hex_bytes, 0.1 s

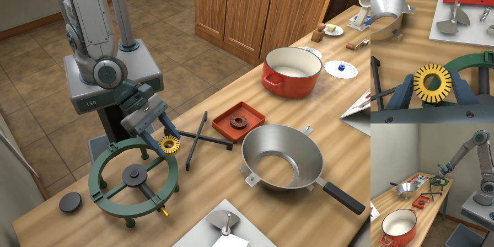R -64 525 416, 57 72 -40, -57 0 -82, 55. Camera 657, -3 73 68, 100 4 0

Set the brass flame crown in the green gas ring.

7999237C579F802865976
